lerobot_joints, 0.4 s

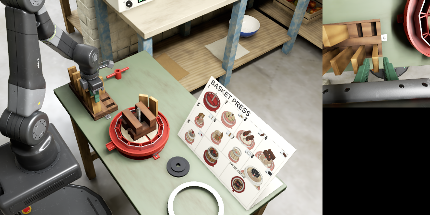R joints -33 30 118 0 33 33, 366 122 126, 0 0 -100, 0 -100 0, 30. Torso joints 480. Base. Camera -5 -865 1210, 39 54 -75, 82 -58 1
{"j1.pos": -33.0, "j2.pos": 29.6, "j3.pos": 117.5, "j4.pos": 0.3, "j5.pos": 32.9, "j6.pos": 33.0, "grip.pos": 27, "t1.pos": 480.2, "forward.pos": 0.0, "left.pos": 0.0, "turn_left.pos": 0.0}

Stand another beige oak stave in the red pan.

{"j1.pos": -33.2, "j2.pos": 29.5, "j3.pos": 117.5, "j4.pos": 0.2, "j5.pos": 33.1, "j6.pos": 33.2, "grip.pos": 0, "t1.pos": 480.2, "forward.pos": -0.1, "left.pos": -0.1, "turn_left.pos": 0.0}
